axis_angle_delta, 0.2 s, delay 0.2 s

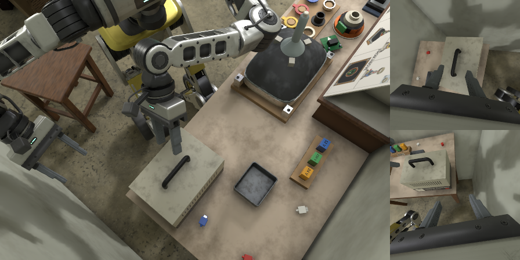R 345 -393 939, 58 28 -77, 44 -90 0, 66. L 438 -176 959, 52 -27 -81, -85 -26 -46, 52. Base. Camera 681 -221 1620, -33 16 -93, 55 83 -5

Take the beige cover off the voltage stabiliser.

right position: 0.1 0.3 0.0; rotation: -0.07 0.02 1.00 0.6
left position: 1.3 -0.6 -2.3; rotation: 0.73 -0.38 0.56 2.7
base: 0.0 0.0 0.0
